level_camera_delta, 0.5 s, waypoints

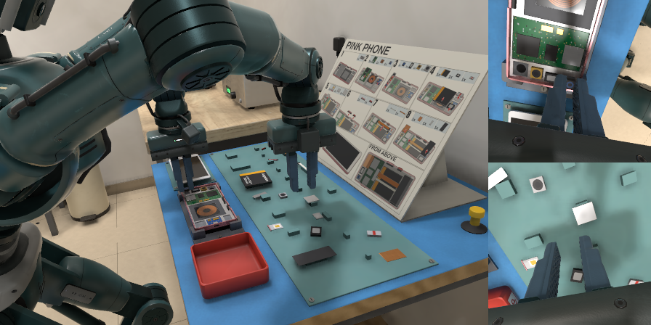R 81 317 610, 1 100 0, 98 -1 20, 22. L -152 341 689, 1 100 1, -96 2 -29, 9. Base. Camera 376, -3 40 92, 100 9 0

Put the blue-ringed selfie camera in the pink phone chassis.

L500503500500500500498 B500500500
